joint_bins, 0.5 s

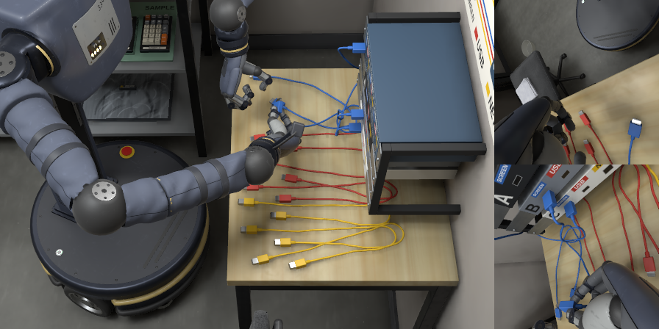R joints 88 30 -107 88 -33 38 -128, 495 63 117, -58 81 -13, 60 31 -74, 0, tips 15 39 123, 16 58 125, 6 46 63, -10 42 56, -22 42 51. L joints 94 42 -99 130 71 -67 -49, 437 96 98, 70 16 -70, 45 66 60, 19, tips 17 -23 106, 17 -70 107, 6 -44 74, -10 -41 66, -21 -39 59. Torso joints 644. Camera 886 -827 1394, -26 49 -84, 90 43 -3

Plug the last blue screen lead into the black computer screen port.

110 143 138 149 152 72 140 1 128 128 128 128 128 128 128 128 128 128 128 128 128 128 128 100 177 135 120 142 184 118 51 128 128 128 128 128 128 128 128 128 128 128 128 128 128 128 129
